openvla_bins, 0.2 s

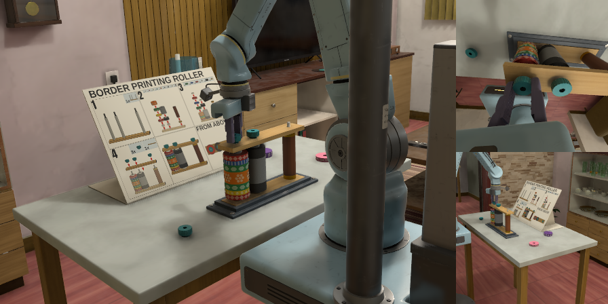R 21 -42 1192, 5 95 30, 49 -28 83, 27. Base. Camera 489, -5 -95 -30

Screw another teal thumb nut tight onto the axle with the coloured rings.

130 128 127 130 170 141 60 128 128 128
